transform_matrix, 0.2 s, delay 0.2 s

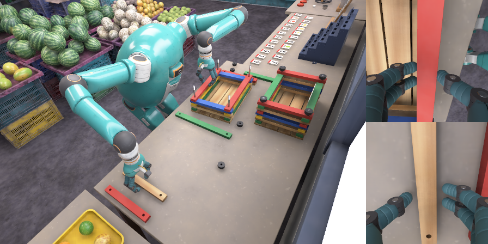R 314 -629 822, -1 -1 -100, -15 -99 1, 42, tips 0 -30 145, 12 30 147, -12 29 147. L 339 -16 892, 2 0 -100, -100 8 -2, 25, tips 0 21 145, 12 -21 146, -12 -21 147. Base. Camera 745 -940 1585, -39 61 -69, 89 45 -10
right matrix: 0.988 -0.153 -0.010 0.314 -0.153 -0.988 -0.005 -0.629 -0.009 0.007 -1.000 0.822; gripper: 0.042; thumb: 0.000 -0.030 0.145; index: 0.012 0.030 0.147; middle: -0.012 0.029 0.147
left matrix: -0.078 -0.997 0.017 0.339 -0.997 0.078 0.004 -0.016 -0.005 -0.016 -1.000 0.892; gripper: 0.025; thumb: 0.000 0.021 0.145; index: 0.012 -0.021 0.146; middle: -0.012 -0.021 0.147
base: 0.000 0.000 0.000

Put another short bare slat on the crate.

right matrix: 0.987 -0.159 -0.010 0.314 -0.159 -0.987 -0.006 -0.629 -0.009 0.007 -1.000 0.816; gripper: 0.014; thumb: 0.000 -0.010 0.141; index: 0.012 0.013 0.144; middle: -0.012 0.012 0.144
left matrix: 0.042 -0.999 0.016 0.347 -0.999 -0.041 0.007 0.000 -0.006 -0.016 -1.000 0.923; gripper: 0.053; thumb: 0.000 0.039 0.145; index: 0.012 -0.039 0.146; middle: -0.012 -0.038 0.147
